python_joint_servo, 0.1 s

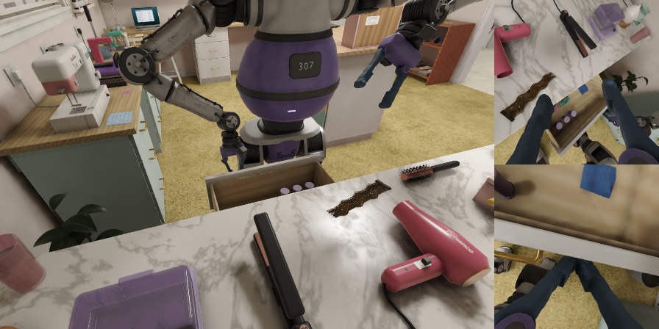R joints 50 59 -121 119 2 -55 102, 270 -281 93, 35 2 -94, 5 -100 0, 0. L joints 103 39 -106 114 82 -35 -105, 494 24 468, 34 -63 -70, -24 -78 58, 70. Torso joints 271. Camera 971 -383 694, -78 16 -61, 23 97 -3
right.servo_j([0.878, 1.023, -2.119, 2.083, 0.036, -0.960, 1.779])
right.gripper.move(0.000)
left.servo_j([1.792, 0.674, -1.848, 1.988, 1.423, -0.604, -1.837])
left.gripper.move(0.070)
torso.move(0.271)

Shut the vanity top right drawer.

right.servo_j([0.906, 0.996, -2.091, 2.032, 0.024, -0.944, 1.788])
left.servo_j([1.793, 0.675, -1.847, 1.988, 1.425, -0.605, -1.838])
